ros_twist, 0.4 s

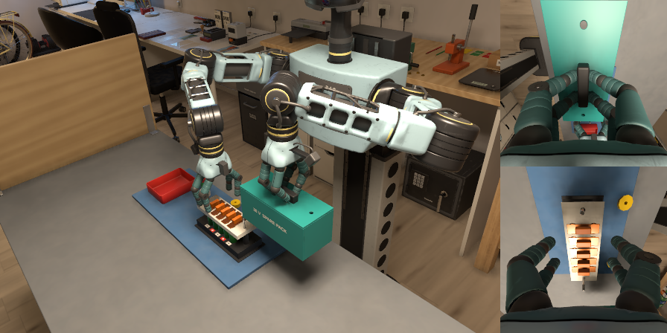R 487 -20 129, 0 0 -100, -100 -2 0, 77, tips 18 -47 131, 19 46 131, -19 46 131, -19 -46 131. L 454 201 244, 1 -1 -100, 100 1 1, 9, tips 19 12 130, 19 -13 130, -19 -13 131, -19 12 131. Base. Camera 916 725 753, -49 -68 -53, -78 62 -8

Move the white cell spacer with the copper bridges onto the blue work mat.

right_twist: {linear: {x: 0.002, y: 0.024, z: 0.001}, angular: {x: -0.01, y: 0.00, z: 0.00}}
right_gripper: {position: 0.078}
right_thumb: {thumb_x: 0.000, thumb_y: 0.000, thumb_z: 0.000}
right_index: {index_x: 0.000, index_y: 0.000, index_z: 0.000}
right_middle: {middle_x: 0.000, middle_y: 0.000, middle_z: 0.000}
right_ring: {ring_x: 0.000, ring_y: 0.000, ring_z: 0.000}
left_twist: {linear: {x: -0.017, y: 0.091, z: -0.158}, angular: {x: 0.00, y: 0.00, z: 0.00}}
left_gripper: {position: 0.000}
left_thumb: {thumb_x: 0.000, thumb_y: 0.003, thumb_z: 0.004}
left_index: {index_x: 0.000, index_y: 0.000, index_z: 0.000}
left_middle: {middle_x: 0.000, middle_y: 0.001, middle_z: -0.003}
left_ring: {ring_x: 0.000, ring_y: 0.000, ring_z: 0.000}
cmd_vel: {linear: {x: 0.000, y: 0.000}, angular: {z: 0.000}}
